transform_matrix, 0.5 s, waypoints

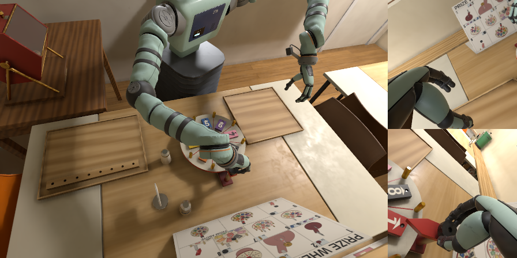R 635 -353 128, 0 -1 -100, 69 72 -1, 24, tips 13 19 104, 18 55 105, 3 55 105. L 596 43 192, -9 -28 -96, -94 33 -1, 57, tips 13 -4 104, 18 -74 105, 4 -74 105. Base. Camera 684 -635 706, -37 42 -83, 68 73 7
right matrix: -0.722 0.691 -0.004 0.635 0.691 0.722 -0.008 -0.353 -0.003 -0.009 -1.000 0.128; gripper: 0.024; thumb: 0.013 0.019 0.104; index: 0.018 0.055 0.105; middle: 0.003 0.055 0.105
left matrix: -0.321 -0.943 -0.091 0.596 -0.900 0.334 -0.281 0.043 0.295 -0.009 -0.955 0.192; gripper: 0.057; thumb: 0.013 -0.004 0.104; index: 0.018 -0.074 0.105; middle: 0.004 -0.074 0.105
base: 0.000 0.000 0.000

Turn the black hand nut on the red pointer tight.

right matrix: 0.329 0.944 -0.005 0.636 0.944 -0.329 0.001 -0.353 -0.001 -0.005 -1.000 0.127; gripper: 0.009; thumb: 0.014 0.034 0.100; index: 0.017 0.045 0.102; middle: 0.004 0.049 0.103
left matrix: -0.321 -0.943 -0.090 0.596 -0.900 0.333 -0.280 0.043 0.294 -0.009 -0.956 0.192; gripper: 0.058
